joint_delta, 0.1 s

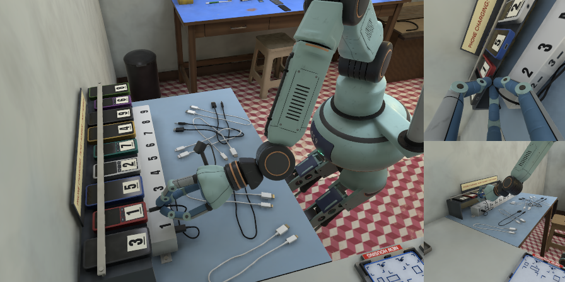R joints -37 36 101 57 -49 146, 609 296 117, 93 -5 -37, -37 4 -93, 5, tips 0 -14 146, 8 2 146, -8 4 146. Torso joints 203. Base. Camera 615 729 672, -18 -73 -66, -97 25 0

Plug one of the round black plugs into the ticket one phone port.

R506527528380408588495t500500500i491499496m510496495
